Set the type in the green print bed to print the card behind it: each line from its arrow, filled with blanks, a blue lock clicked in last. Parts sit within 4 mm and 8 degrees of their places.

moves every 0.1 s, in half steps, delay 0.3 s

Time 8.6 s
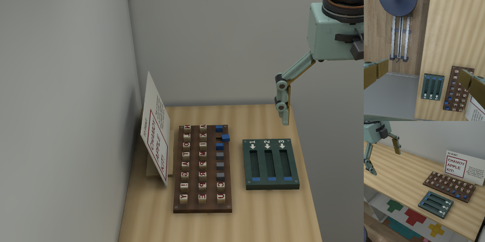C537 R566659456500600500400500505176e624523368

hold
B504500500
B513500500
B527500500
B540500500
B550500500
B557500500
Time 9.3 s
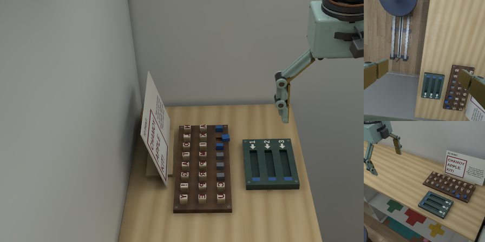C537 R566659461500600501400500505176e625523373

B560500500
B560500500
B556500500
B548500501
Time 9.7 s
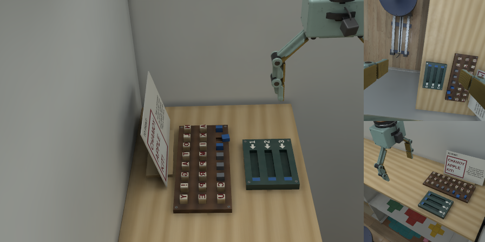C537 R567659484500600500400500505176e626523396

B538500501
B525500500
B511500500
hold
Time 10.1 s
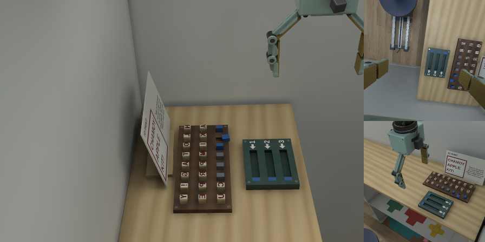C537 R568659506500600500400500505176e626523417

hold
R494504498500500500460 B501500500
R486512496500500500460
R471526492500500500460
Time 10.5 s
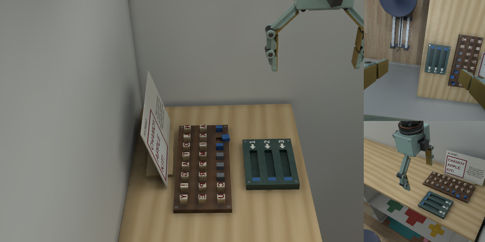C537 R568659508500600500400500505176e627523420

R458536485500500500460
R441554481500500500460
R430570476500500500460
R424578474499500502460
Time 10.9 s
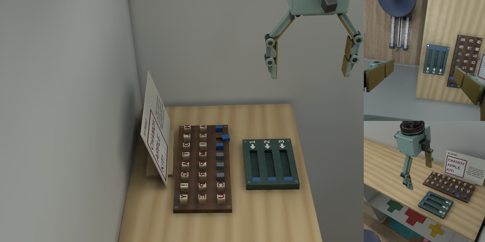C537 R562664507500600500400500505140e623525422

R428580475499500502460
R432582476501500502460
R436586477501500502460
R441588479501500504461
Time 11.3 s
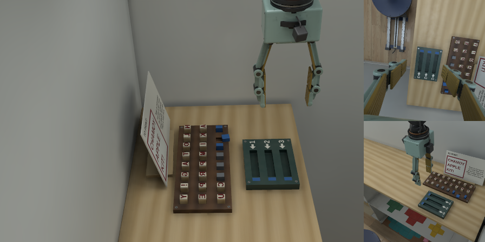C537 R547679502501600499400501505082e611531427

R447588482
R458576485
R470560490
R483538494
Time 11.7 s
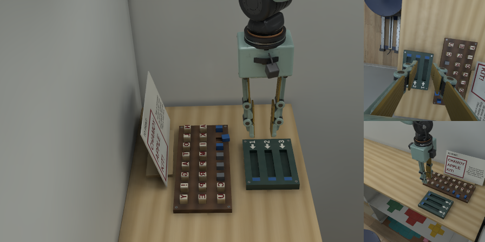C537 R535698497501600499400501505029e598539432

R490520497
R496508499
hold
R502500501500500500500
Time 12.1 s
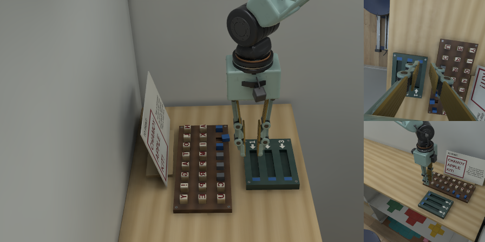C537 R530707496500600499400500505029e593544434

R500498500
hold
hold
R494504498
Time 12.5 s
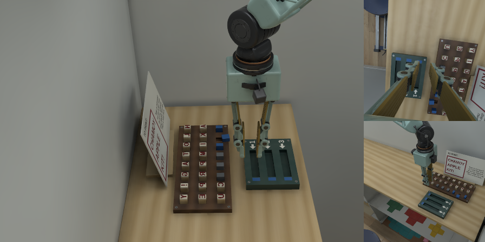C537 R530707496500600500400500505029e592544434

R483512494
R466524487
R451536481
R441546479
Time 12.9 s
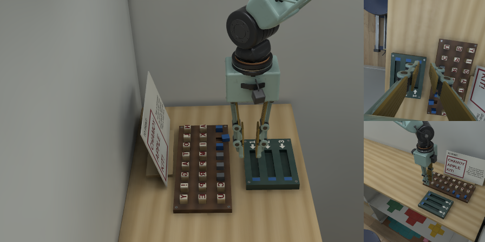C537 R528708495500600499400500505029e591545435

R441552479
R447554482
R456552485
R470538488
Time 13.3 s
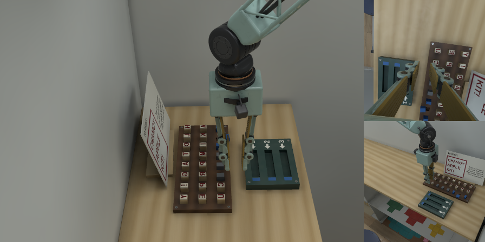C537 R517717491501600499400501505029e581552435

R485520494
R496508499
R498504499
hold
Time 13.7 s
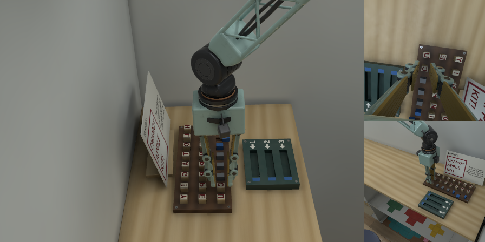C537 R510725489501600500400501505029e574557436

hold
R502516501
R502532501
R500532500
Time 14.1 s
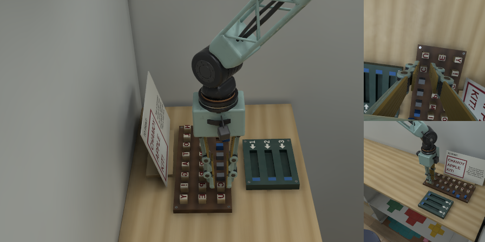C537 R510726489500600500400500505029e574557436

R500516500
R500504500
hold
hold
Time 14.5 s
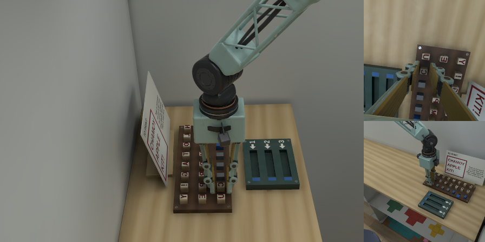C537 R510731489500600499400500505029e573560438

R500500500500500500482
hold
hold
hold
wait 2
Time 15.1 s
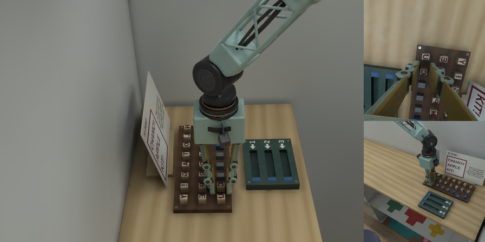C537 R510731489500600500400500505025e572560438

R500490500
R500476500
R503464503
R510462511
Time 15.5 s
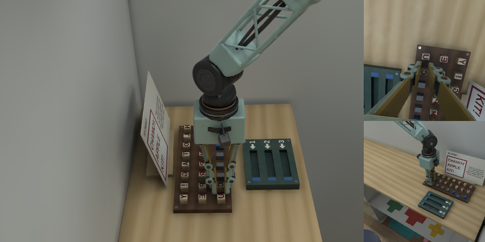C537 R510731489500600500400500505019e573560438

R522468528
R537480549
R547488566
R553496574
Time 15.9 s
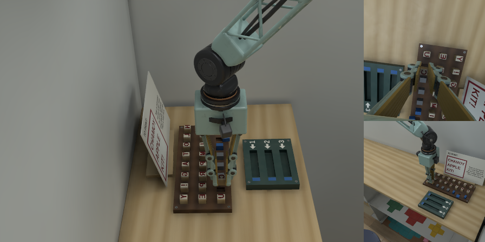C537 R512723491500600500400500505019e577556437

R557500577
R559502577
R556500572
R550500569
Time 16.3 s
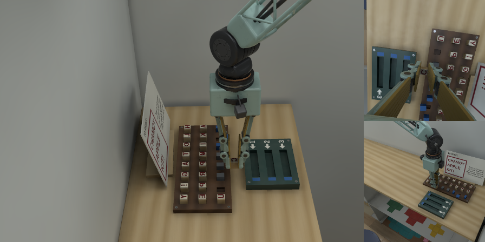C537 R522722504499600499400500505019e582556443

R540506554
R526510534
R512516518
R504522507
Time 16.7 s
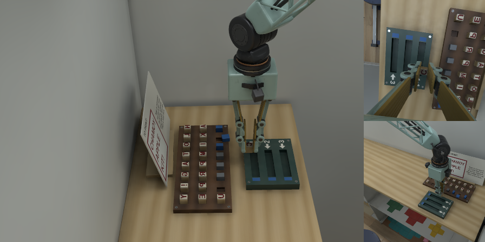C537 R534722520499600498400499505019e590559454

R499524504
hold
R500502500
hold
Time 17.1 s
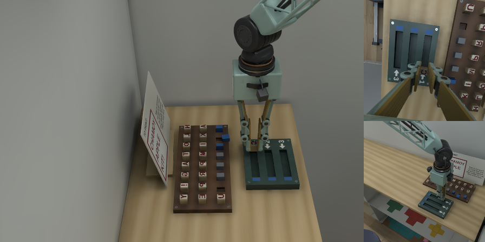C537 R536726522500600499400500505019e590560456

hold
R500502500
R500506500
R499510502
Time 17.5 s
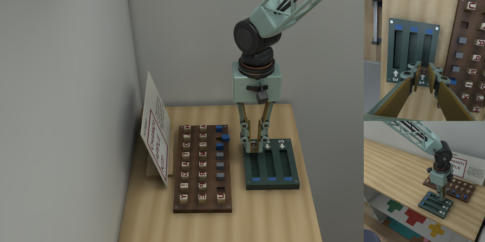C537 R536727523500600500400500505019e589561456

R499512502
R499512502
R499512502
R499510502
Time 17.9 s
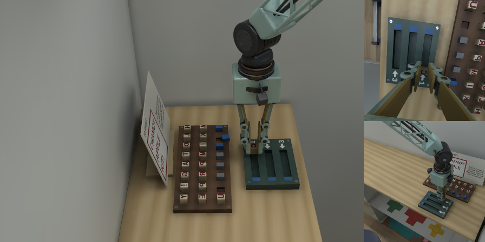C537 R536729523500600499400500505019e589562457

R499510502
R500506500
hold
hold
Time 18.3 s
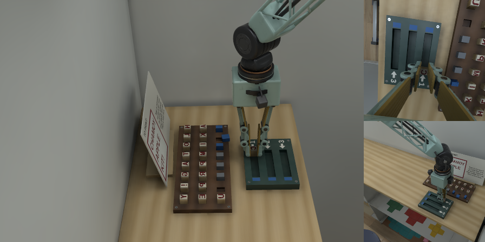C537 R536731523500600499400500505019e588563458

R500502500500500500510
hold
hold
hold
hold
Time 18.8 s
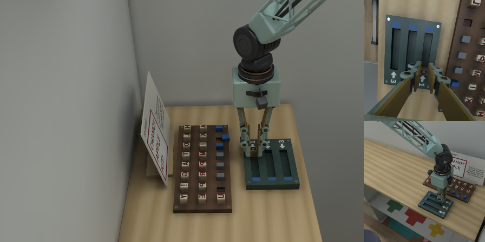C537 R536731523500600500400500505019e588564458

hold
R500490500
R500476500
R495466503
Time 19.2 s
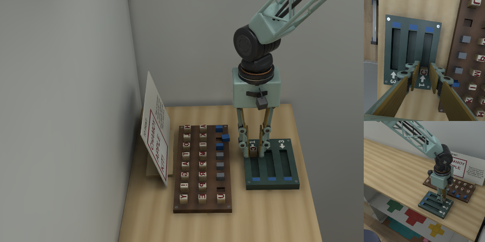C537 R536731523500600500400500505029e588564458

R487466509
R470476521
R446490534
R426500545
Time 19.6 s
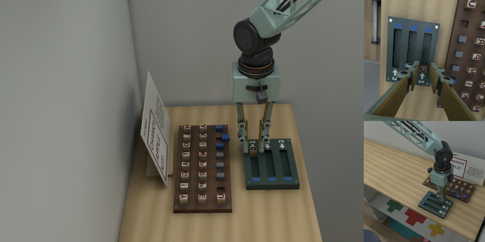C537 R534725524500600500400500505029e589561456

R419504551
R416502555
R414504554
R414504554
